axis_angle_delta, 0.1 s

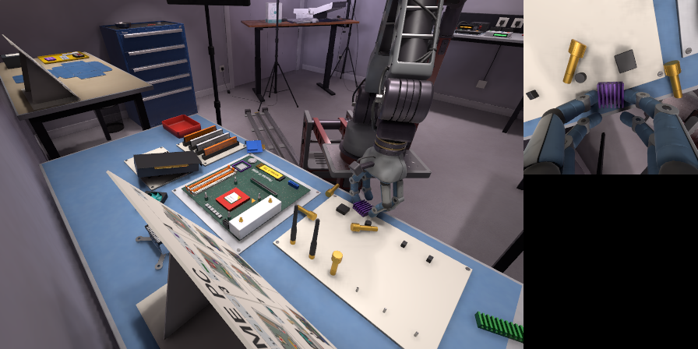R 691 -111 17, 1 0 -100, -90 -44 -1, 33, tips 19 -24 147, 18 25 147, -18 22 147, -18 -22 146. Base. Camera 1159 -365 439, -81 -1 -59, -1 100 -1

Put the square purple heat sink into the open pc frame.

position: 0.0 0.0 0.0; gripper: 1.6; thumb: 0.0 1.1 -0.5; index: 0.0 -2.1 -0.8; middle: 0.0 -1.6 -0.7; ring: 0.0 1.5 -0.6
base: 0.0 0.0 0.0
